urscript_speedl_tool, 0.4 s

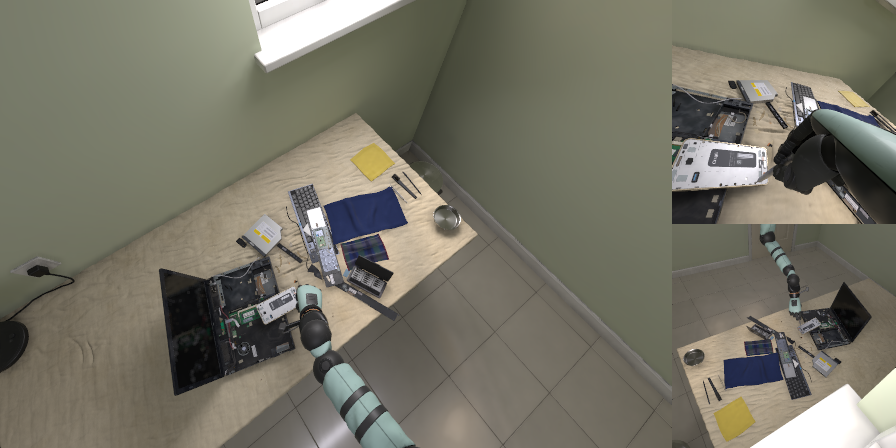R -120 916 99, -26 96 -4, -2 4 100, 0, tips 15 39 123, 21 53 125, 5 51 124, -12 43 55, -28 40 51. Base. Camera 1777, 0 93 38, 100 0 0

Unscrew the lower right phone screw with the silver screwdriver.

speedl(in_tool([0.000, 0.001, 0.000, 0.01, 0.02, -0.14]), a=5)
rq_move(255)
set_thumb([0.000, 0.000, 0.000])
set_index([0.000, 0.000, 0.000])
set_middle([0.000, 0.000, 0.000])
set_ring([0.000, 0.000, 0.000])
set_little([0.000, 0.000, 0.000])
set_base([0.000, 0.000, 0.000])
